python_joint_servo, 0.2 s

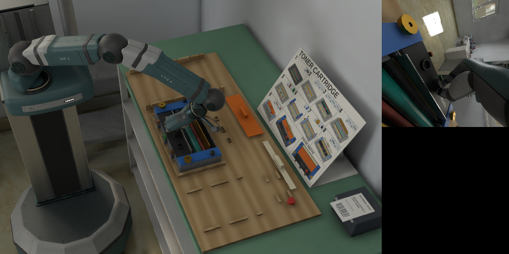R joints -56 67 53 107 134, 336 426 83, -52 0 -85, 1 -100 -1, 1, tips 17 34 124, 16 55 125, 7 45 62. Torso joints 674. Base. Camera 1571 44 1386, -66 24 -71, 34 94 0
arm.servo_j([-0.970, 1.171, 0.923, 1.860, 2.341])
arm.gripper.move(0.001)
arm.move_thumb(0.017, 0.034, 0.124)
arm.move_index(0.016, 0.055, 0.125)
arm.move_middle(0.007, 0.045, 0.062)
torso.move(0.674)
base.move(0.000, 0.000, 0.000)

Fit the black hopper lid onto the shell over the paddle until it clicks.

arm.servo_j([-0.970, 1.179, 0.918, 1.857, 2.341])
arm.gripper.move(0.000)
arm.move_thumb(0.018, 0.056, 0.115)
arm.move_index(0.020, 0.033, 0.114)
